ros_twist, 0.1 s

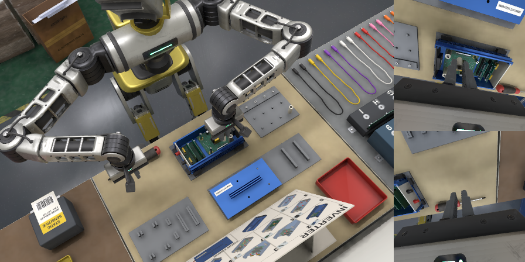R 368 -250 121, 0 0 -100, 5 -100 0, 11. L 381 62 104, 0 0 -100, 5 -100 0, 13. Base. Camera 835 -209 1155, -43 17 -89, 48 87 -7

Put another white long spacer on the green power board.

right_twist: {linear: {x: 0.000, y: 0.000, z: 0.000}, angular: {x: 0.00, y: 0.00, z: 0.00}}
right_gripper: {position: 0.011}
left_twist: {linear: {x: -0.005, y: -0.157, z: -0.005}, angular: {x: 0.00, y: 0.00, z: 0.00}}
left_gripper: {position: 0.000}
cmd_vel: {linear: {x: 0.000, y: 0.000}, angular: {z: 0.00}}
